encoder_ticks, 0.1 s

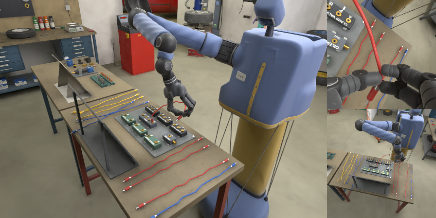R joints 115 39 -102 122 -66 35 62, 566 -55 252, -28 29 -92, -41 83 38, 0, tips 0 -11 158, 15 8 160, -15 6 158. Torso joints 690. Base. Camera 1208 609 830, -52 -68 -51, -80 61 1
3354,2494,884,3434,1300,2452,2754,0,0,-11,158,15,8,160,-15,6,158,690,0,0,2048

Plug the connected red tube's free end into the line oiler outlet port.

3312,2581,911,3406,1320,2589,2891,0,0,7,145,15,-10,150,-15,-5,150,689,0,0,2048
